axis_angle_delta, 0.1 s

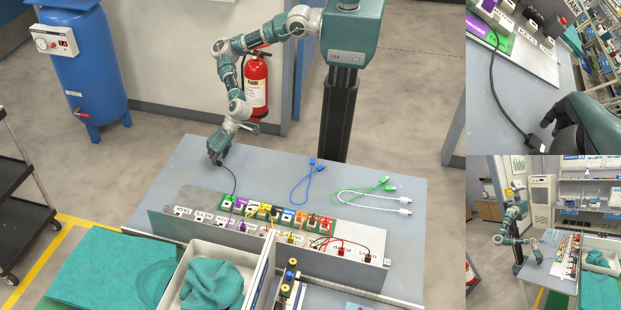R 439 -379 834, -7 -19 -98, 92 -40 1, 20, tips 15 22 124, 15 71 126, 7 43 74, -10 40 66, -22 39 60. Base. Camera 1566 137 2003, -68 -28 -68, -33 94 -5

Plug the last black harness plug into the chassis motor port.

position: -0.1 -0.2 -1.5; rotation: -0.32 -0.90 -0.30 0.1; gripper: 1.9; thumb: 0.0 0.1 0.0; index: 0.0 -0.1 0.0; middle: 0.0 0.0 0.0; ring: 0.0 0.0 0.0; little: 0.0 0.0 0.0
base: 0.0 0.0 0.0
